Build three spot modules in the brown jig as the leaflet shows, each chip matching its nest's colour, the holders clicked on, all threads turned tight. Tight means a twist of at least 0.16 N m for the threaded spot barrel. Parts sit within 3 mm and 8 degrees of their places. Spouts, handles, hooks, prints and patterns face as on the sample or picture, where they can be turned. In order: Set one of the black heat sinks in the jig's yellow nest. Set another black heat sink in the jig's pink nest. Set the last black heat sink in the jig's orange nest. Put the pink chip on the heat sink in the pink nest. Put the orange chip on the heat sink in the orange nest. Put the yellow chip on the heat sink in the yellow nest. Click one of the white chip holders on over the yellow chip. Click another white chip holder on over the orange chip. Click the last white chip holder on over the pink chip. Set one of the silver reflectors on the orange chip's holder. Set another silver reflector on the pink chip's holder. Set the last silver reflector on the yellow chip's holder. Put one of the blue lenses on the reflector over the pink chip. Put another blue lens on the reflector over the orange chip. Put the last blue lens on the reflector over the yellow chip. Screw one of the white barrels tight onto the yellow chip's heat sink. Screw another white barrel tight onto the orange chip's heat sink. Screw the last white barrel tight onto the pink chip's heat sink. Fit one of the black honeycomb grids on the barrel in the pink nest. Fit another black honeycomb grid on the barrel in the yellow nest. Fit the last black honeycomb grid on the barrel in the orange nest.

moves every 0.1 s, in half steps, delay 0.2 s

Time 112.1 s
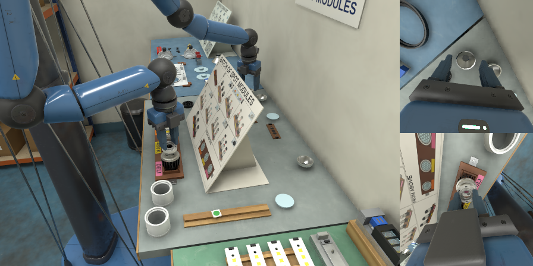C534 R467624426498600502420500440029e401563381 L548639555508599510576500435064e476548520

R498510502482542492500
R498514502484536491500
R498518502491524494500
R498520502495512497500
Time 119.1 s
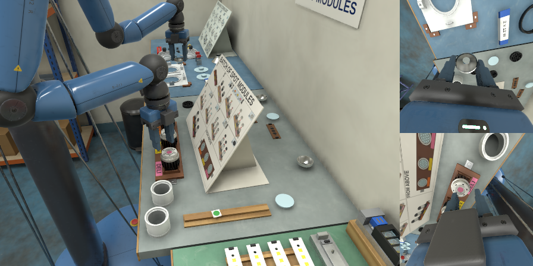C534 R464620426500600500432500426039e407555370 L461608572500600500598500482048e408562513

B496495555
B496496547
B497497537
B498498526
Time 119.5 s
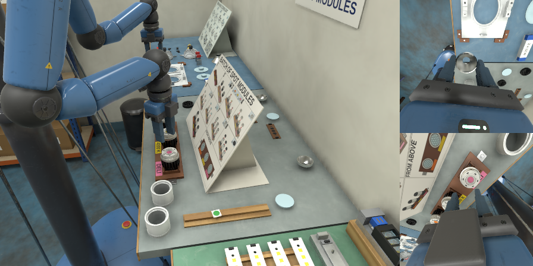C534 R465620434500600500446501416039e418555369 L435608578500600500600500499048e394562511

B499499514
hold
hold
hold
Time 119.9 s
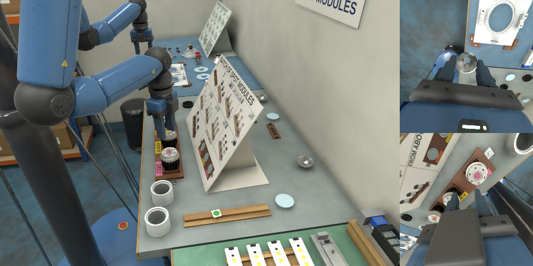C534 R465620437500600500451500413039e422555370 L428608579500600500600500504048e390562510

hold
hold
hold
R503486499500498500524 L503500488
R513470498499496497500 L508500470
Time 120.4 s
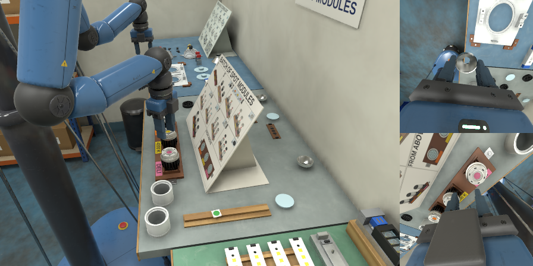C534 R465620437500600500451500413039e422555370 L428608579500600500600500504048e390562510

R534450497501490494500 L518502446
R554436495501484491500 L526504425503502499500
R571430493499480486500 L529506411
R583428493498476483500 L531506404
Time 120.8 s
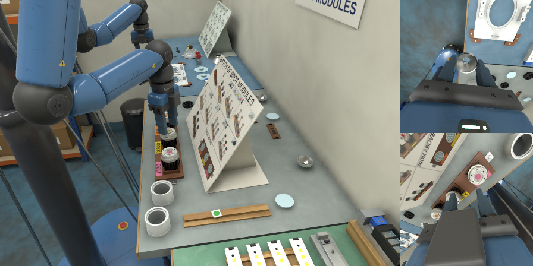C534 R470612437503600501456502410062e419556374 L431608570500600501600500504048e387564502

R587430493497474485500 L532504403500502500500
R589434494497474485500 L532506403
R592436494496476484500 L533506404501500498500
R595438493494476483500 L534506402503500499500
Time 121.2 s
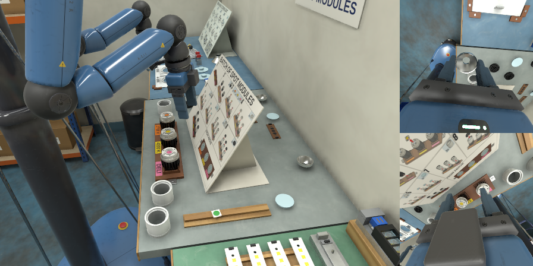C534 R488596435515599502474506404063e421560387 L438609549500600503600500502048e380565492

R596442491494474483500 L533506401502502501500
R597446492495476485500 L533506401
R600454491493478489500 L533508401501502498500
R603466491493480491500 L533508404503502499500
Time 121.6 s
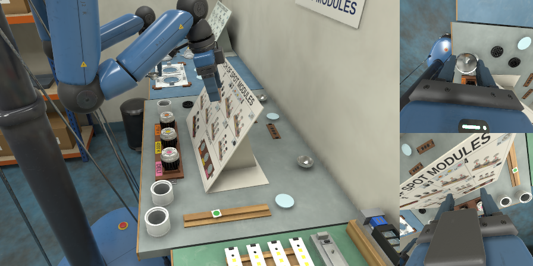C534 R509583433526596503493505400063e434564399 L445611527499600505600501502048e374564489

R605490492495484497500 L533508404503502499500
R602514492496490502500 L534510402503502499500
R596538491498496508500 L534514402503500499500
R587556491499502513500 L532516405503500499500
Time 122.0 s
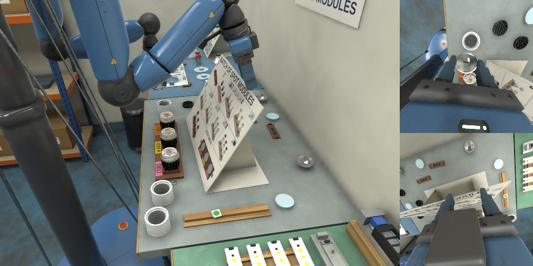C534 R532578432530596502507500400063e453564408 L452613506500600508600500500048e374564491

R577572492501504514500 L527522418503502499500
R567582493501506514500 L521528436503502499500
R558588492499506513500 L513528461502500501500
R552592494500502512500 L507522483
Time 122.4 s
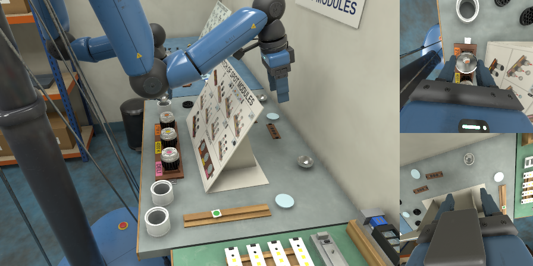C534 R551591429520598502506501400063e468561410 L458617487500599512600500499048e380565492

R548596493500498507500 L502512497
R545598494499496506500 L500504500
R541600494500492504500
R538600494501486503500
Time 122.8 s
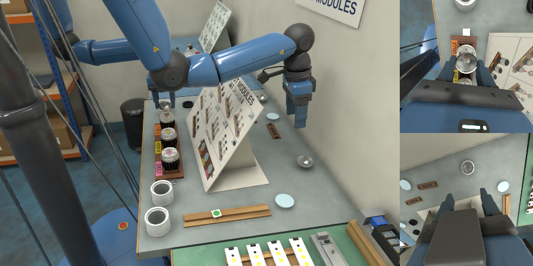C534 R563612427511599501506501400063e480557411 L459621483500599512600500499048e381565491

R530594497499486502500
R523580497499488502500
R512558500500492500500
R503534502
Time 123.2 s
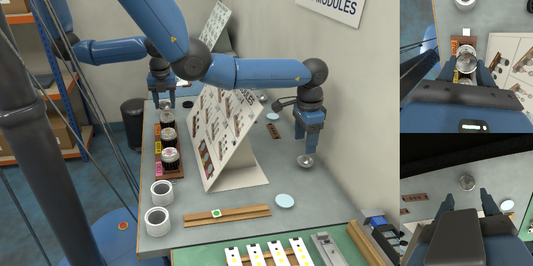C534 R571632426508600501515500401063e493550413 L460621483500599512600500499048e381565491

R497516501
R497504501
hold
R500500500500498500500
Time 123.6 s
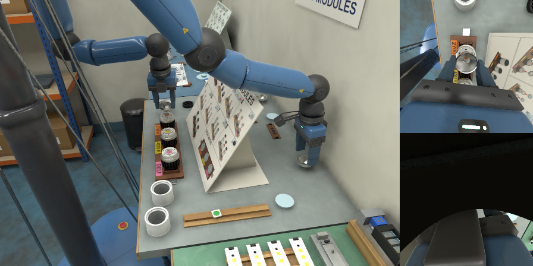C534 R573639426508600502518500402063e496548413 L460621483500599512600500499048e381565491

R500500500
hold
hold
hold
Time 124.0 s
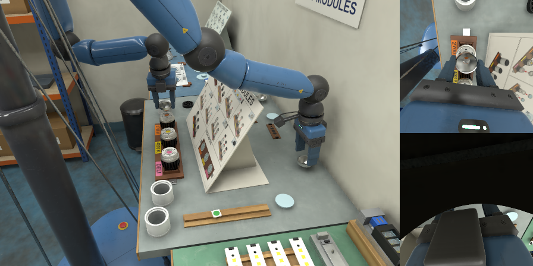C534 R573639426508600502518500402063e496548413 L460621483500599512600500499048e381565491

L499506502
L500514504
L500518504
L499518502
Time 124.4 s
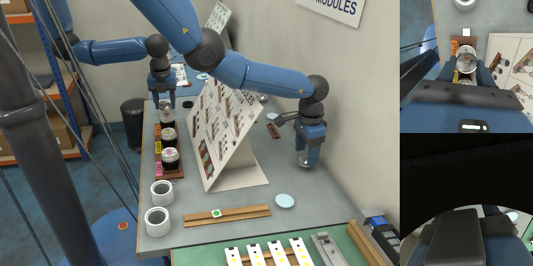C534 R573639426508600502518500402063e496548413 L460623484500599512600500499048e381565491

L500516500
L500512500
hold
hold
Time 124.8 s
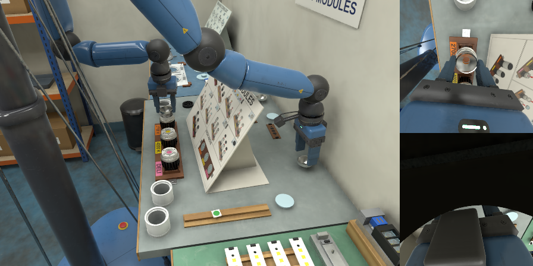C534 R573639426508600502518500402063e496548413 L460626484500599512600500499048e381565491

hold
R500510500500506500500 L500502500500500500512
R501520498500508500500
R503524499500506500500
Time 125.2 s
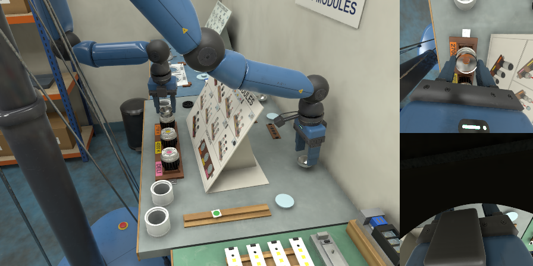C534 R573640426508600502517500401063e496548413 L460626484500599512600500499048e381565491

R502522501
R500512500
hold
hold
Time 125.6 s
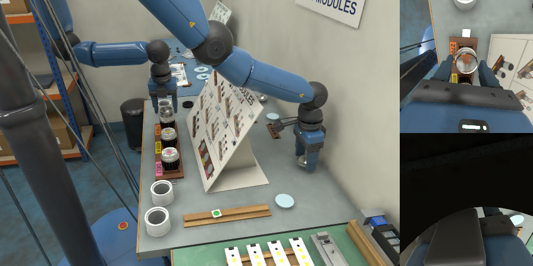C534 R573644426508600501514500401063e500544414 L460627484500599512600500499060e381565491

R500498500500500500481
hold
hold
hold
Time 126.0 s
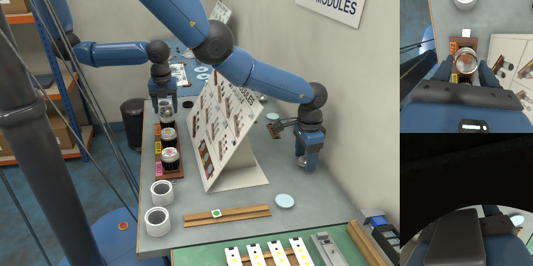C534 R573644426508600501514500401054e501544414 L460627484500599512600500499060e381565491

hold
hold
L500496500
L500488500
L500476500
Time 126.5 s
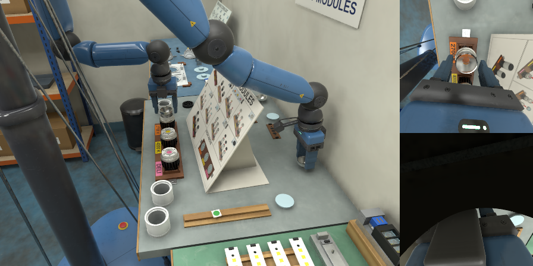C534 R573644426508600501514500401048e501544414 L460626484500599512600500499060e381565491

L498458503498500499500
L494444510496500500500
L483450529490500501500
R498498499 L476464549486500501500
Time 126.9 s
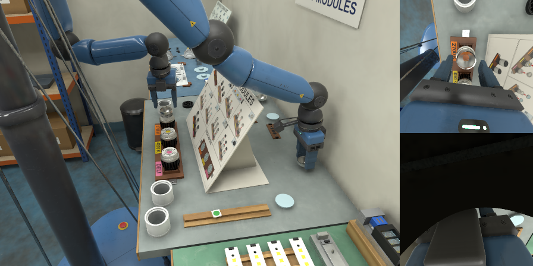C534 R573644426508600501514500401048e501544414 L459618485500599510600500499060e380565492

R497486501 L474478557487500499500
R497470501 L474488552491500499500
R486452501498500503500 L481494537
R473434503498500508500 L490498522499500502500
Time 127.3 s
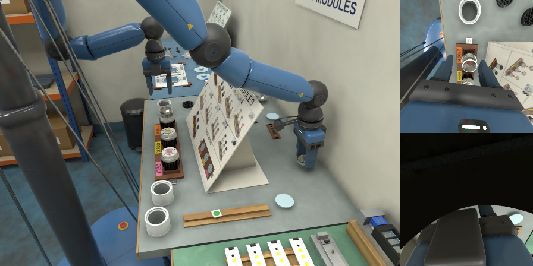C534 R573641426508600501514500401048e497547413 L454612496500600501600500499060e374564491

R468432511498502511500 L495500509
R472436521498502511500 L498498503500500500500
R483432537499500509500
R494424550
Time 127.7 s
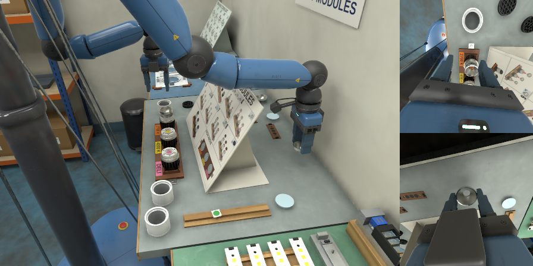C534 R566627428502600500513500401048e488553413 L452612499500600500600500499060e373564491

R500428551
R500438547
R499456534500498500500
R499476518 L501500498
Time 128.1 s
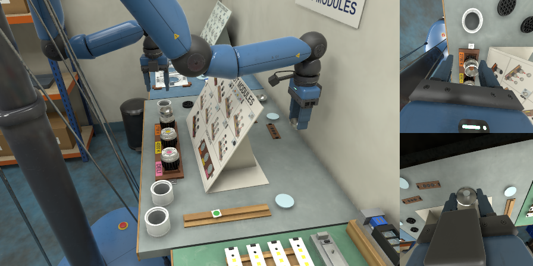C534 R566611439500600500513500401048e489552417 L452612499500600500600500499060e373564491

R500490507
hold
R500500500
hold
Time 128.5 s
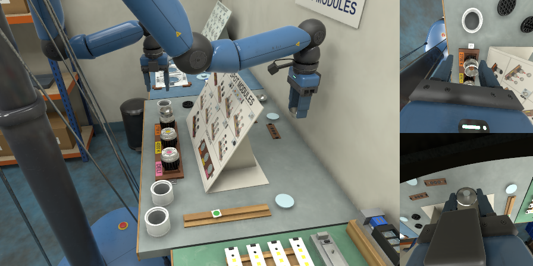C534 R566608441500600500514500401048e489551418 L452612499500600500600500499060e374564491

hold
B501501494
B502501483
B503502471
B503503461
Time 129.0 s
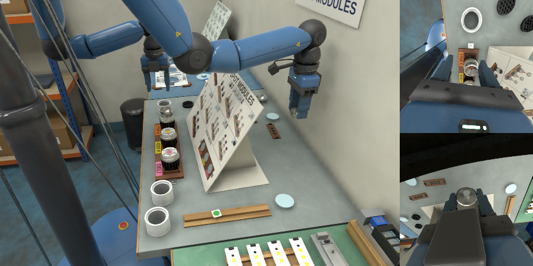C534 R566608438500600500512500401048e489551417 L454612498500600500600500497060e375564492

B504504451
B506505442
B507505435
B507506430
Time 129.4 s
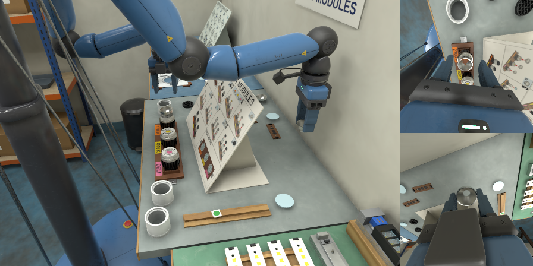C534 R565608415500600500497500400048e485551406 L463612491500600500598500482060e384564497

B507506427
B507506425
B507505424
B507505426
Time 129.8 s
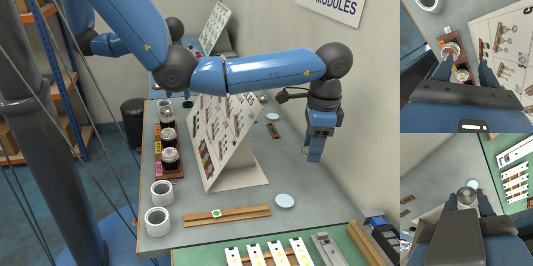C534 R557608382500600500475500403048e478551390 L475612479500600500592500461060e399564502

B507505430
B506505436
B506505443
B505504451
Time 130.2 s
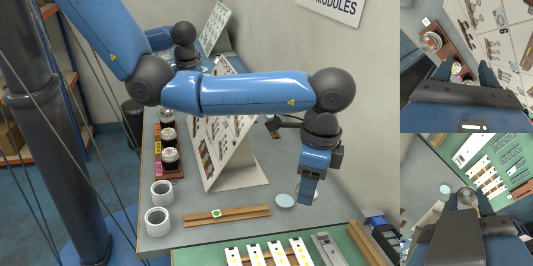C534 R543608352500600500455500411048e467551377 L483612464500600500581500442060e414564503

B504503461
B502502473
B501502484
hold
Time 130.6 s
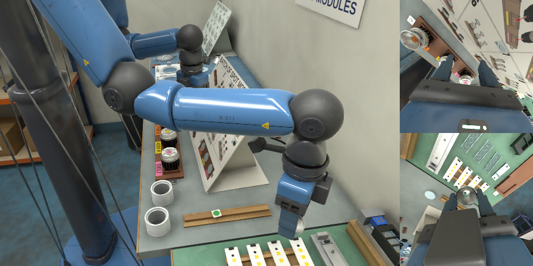C534 R532608336500600500444500417048e460551371 L487612456500600500573500432060e423564503

hold
hold
hold
hold
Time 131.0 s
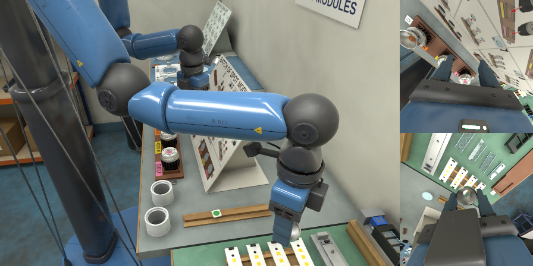C534 R531608336500600500443500418048e459551371 L487612455500600500573500431060e424564503

R492500510 L502488500500498498504
R483500524 L509472502499496496500
R467502546 L523452509496490493500
R455502563500498498500 L538436516493482487500
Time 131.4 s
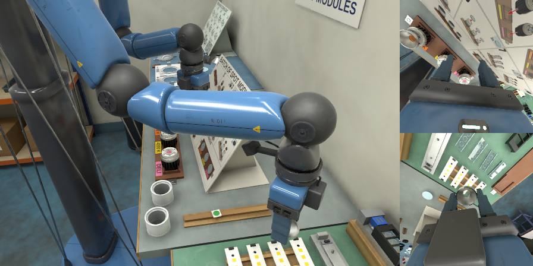C534 R529608338500600500443500418048e457553372 L488609455501600500574499432060e424564502

R446504578 L552426523490476482500
R443504582 L561422525489470480500
R443506582500498500500 L564422529488466482500
R443506582 L568424530484464483500
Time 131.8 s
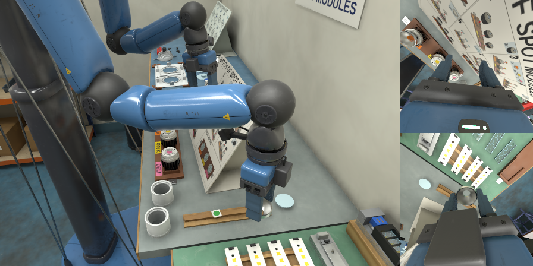C534 R518609354501600499444500417048e443560382 L499593460514599494583485447064e426565500

R443506582 L571428531482460485500
R443506582500500500500 L572434537481456488500
R441506585500498498500 L576448545480452492500
R441506585 L577466552478450495500
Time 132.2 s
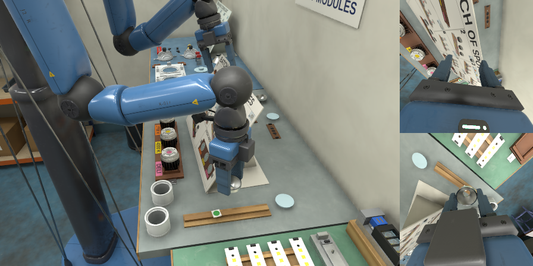C534 R505610373501600499444500417048e427564389 L514577467528595487593470478064e434564497

R443506582 L576500557482452500500
R443506582500498498500 L570534556487456505500
R443506584 L561556554489460507500
R443506584 L553570552493462508500
